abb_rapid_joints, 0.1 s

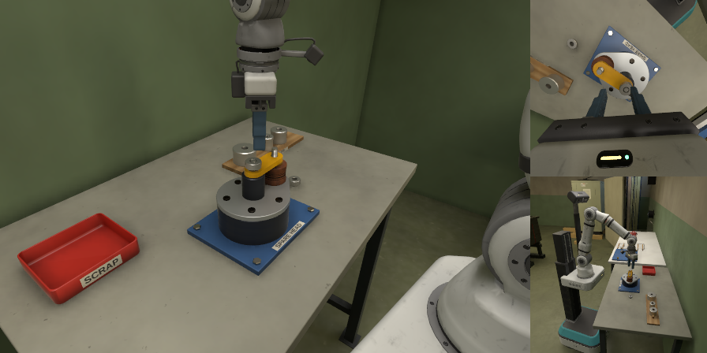R joints -7 9 117 -1 54 135, 478 49 194, 1 -1 -100, -79 61 -1, 42. Torso joints 462. Base. Camera 73 395 432, 64 -57 -52, -66 -75 2
MoveAbsJ [-7.0,8.5,117.2,-0.7,53.9,135.1], vmax, fine, tool0;
g_MoveTo 42.3;
Set_torso [462.5];
Set_base [0.0,0.0,0.0];

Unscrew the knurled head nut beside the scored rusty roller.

MoveAbsJ [-9.3,9.5,119.3,-0.3,50.8,149.7], vmax, fine, tool0;
